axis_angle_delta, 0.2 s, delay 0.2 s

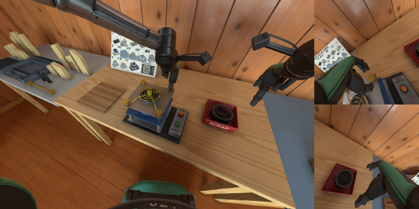R 438 -323 228, 0 0 -100, 82 -57 0, 96, tips 15 -12 123, 23 106 124, 6 106 126, -10 40 66, -22 39 60. L 524 -31 186, 2 -1 -100, -98 20 -2, 40, tips 15 -19 125, 24 -75 126, 6 -74 125, -10 -41 66, -22 -39 60. Base. Head 4 41. Camera 142 6 482, 66 5 -75, 7 -100 -1

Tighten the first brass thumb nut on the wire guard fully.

right position: 0.0 0.0 0.0; thumb: 0.0 0.0 0.0; index: 0.0 0.0 0.0; middle: 0.0 0.1 0.0; ring: 0.0 0.0 0.0; little: 0.0 0.0 0.0
left position: 0.0 0.0 -2.1; rotation: 0.08 -0.43 0.90 0.1; gripper: 4.1; thumb: 0.0 0.1 0.0; index: 0.0 0.0 0.0; ring: 0.0 0.0 0.0; little: 0.0 0.0 0.0
base: 0.0 0.0 0.0
